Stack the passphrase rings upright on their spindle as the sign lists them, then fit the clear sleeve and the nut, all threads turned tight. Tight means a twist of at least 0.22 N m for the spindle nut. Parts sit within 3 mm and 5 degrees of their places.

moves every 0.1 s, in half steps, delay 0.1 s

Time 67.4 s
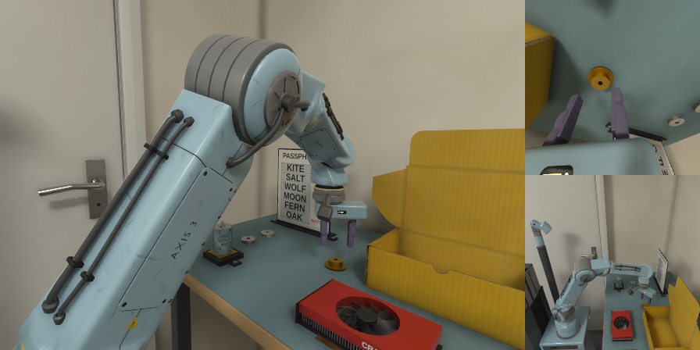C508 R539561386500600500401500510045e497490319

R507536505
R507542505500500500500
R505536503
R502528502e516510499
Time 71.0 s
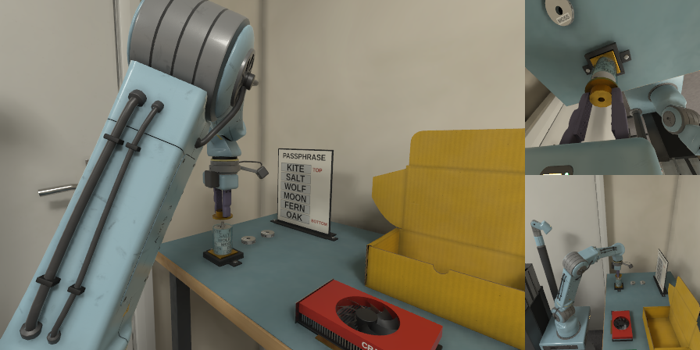C508 R483548395500600500558500419029e486484315

R500514500
R500512500
R500510500
R500508500
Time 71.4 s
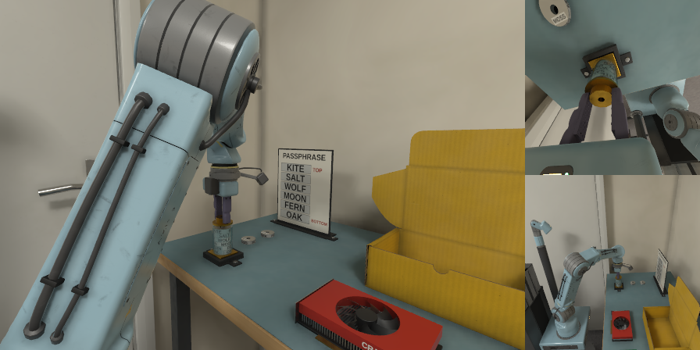C508 R482551395500600500558500419029e487484315

R500504502
R500504500
hold
hold
R495502497500548500500e483492497
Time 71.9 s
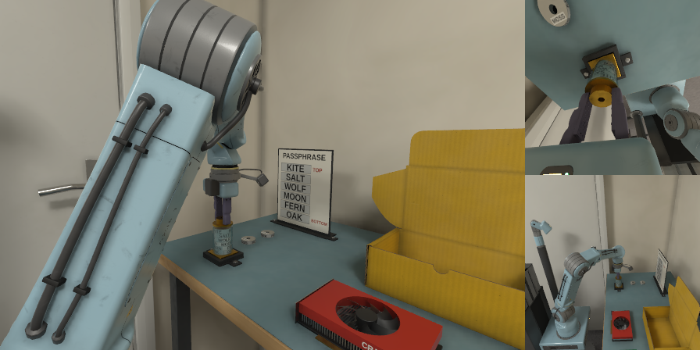C508 R482551395500600500558500419029e487484315

R489502496502594500500
R487502499502608500500
R488500500500606502500
R486500503502606500500
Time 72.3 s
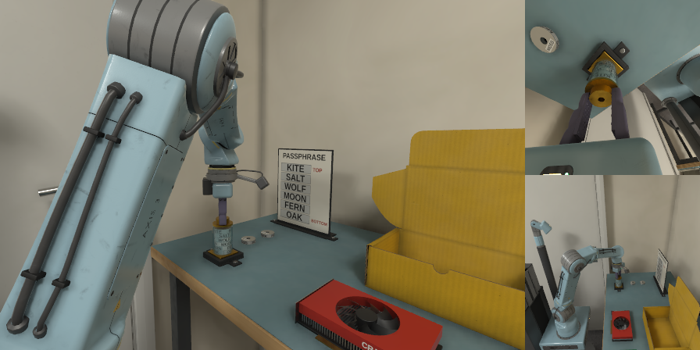C508 R480551394500600500496500400029e477481315

R489500504502602500500
R489500508500602502500
R492500510500600502500
R492500510500598500500
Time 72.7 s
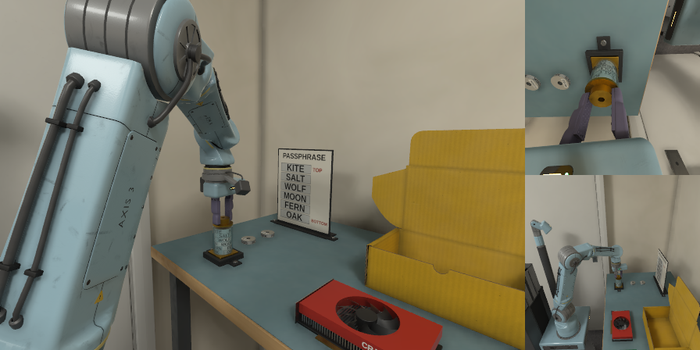C508 R478551395500600500433500425029e471479317

R494500511500598500500
R496498511502598502500
R499498513502598502500
R500498512500598502500
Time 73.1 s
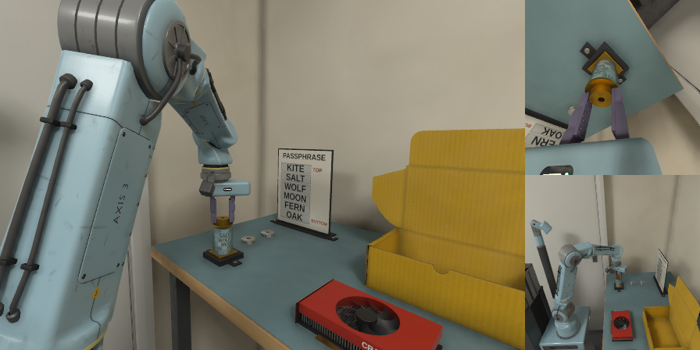C508 R477551398500600500400500491029e468479319

R504498511500598502500
R506498511500600502500e502504510
R508498511500602502500e504504509
R510498508500604502500e500502508
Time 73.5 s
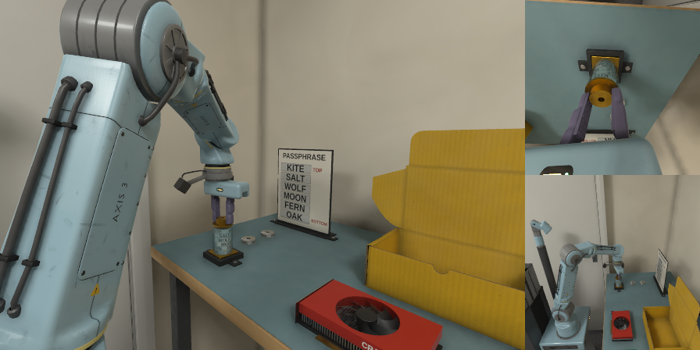C508 R478551401500600500427500569029e468480322

R511498506502602502500
R511498504500604502500
R513498501500606502500
R512498500502606502500
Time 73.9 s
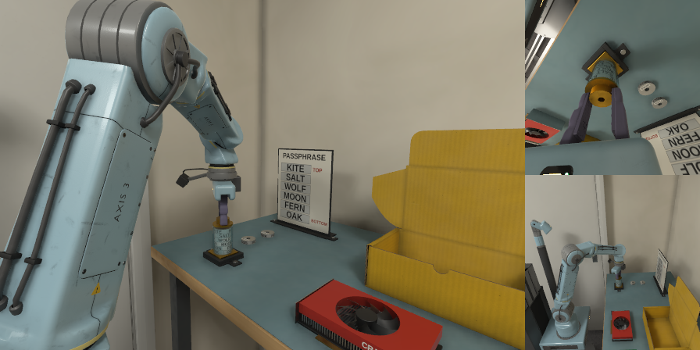C508 R480551402500600500488500599029e467480323

R511498496502606502500
R511498494502606502500
R511498492502606502500
R508498490500604502500
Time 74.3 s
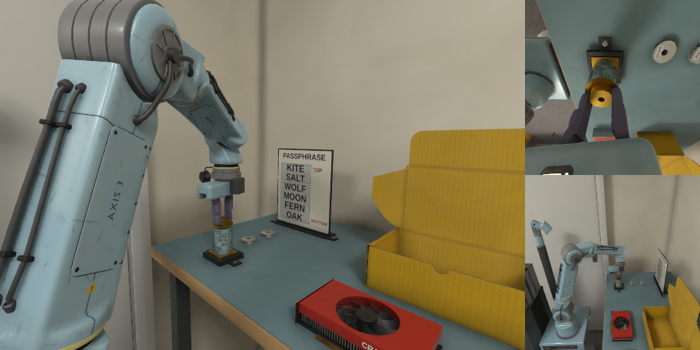C508 R483552401500600500563500578029e465480323

R506498489500600502500
R501498487502602502500
R500498488502596502500
R498498490500586502511
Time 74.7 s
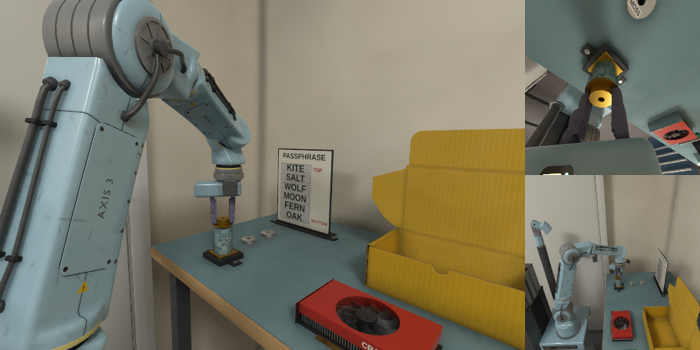C508 R484552398500600500600500509029e462479322

R498498492500562502500
hold
R498500498500504500500
R498500500500500500500
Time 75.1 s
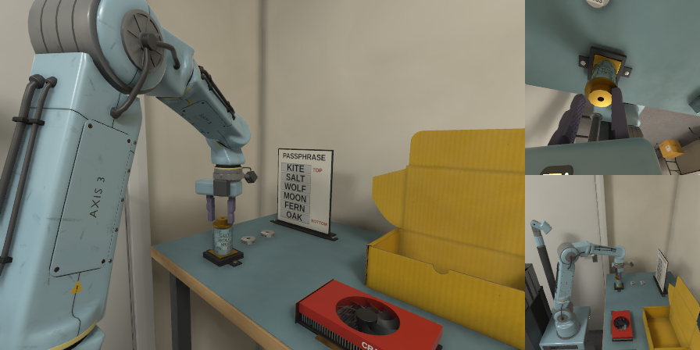C508 R484551397500600500594500465040e460478321

hold
hold
R503500505500458500500
R506500511500416500500
R505500515500400500500e520504510
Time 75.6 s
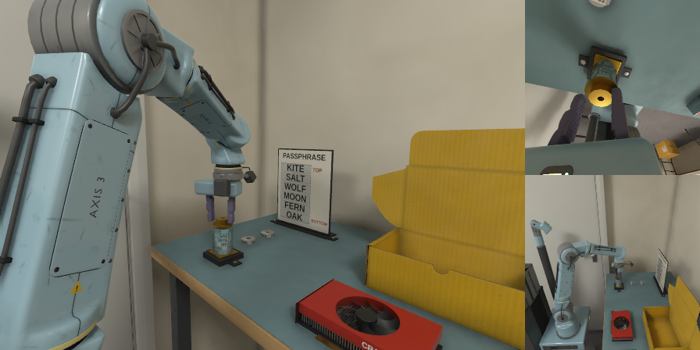C508 R484551397500600500599500486040e461479322

R501500516500400498500e520504508
R497500515500396498500e516504509
R491500514500394500500e514504507
R488500513500394500500e513504505
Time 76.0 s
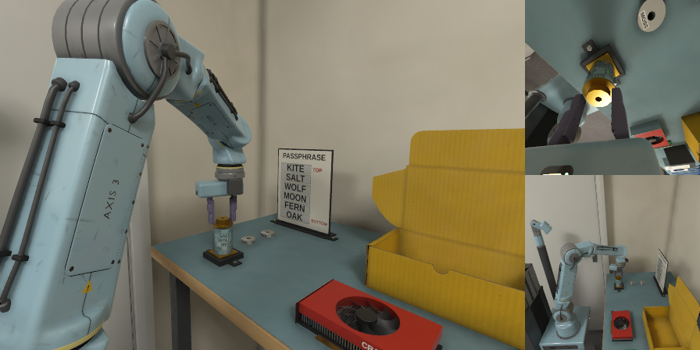C508 R484551401500600500580500560040e465480324

R487500509500396498500
R485500505500394498500
R484500503500394498500
R484500499500394500500
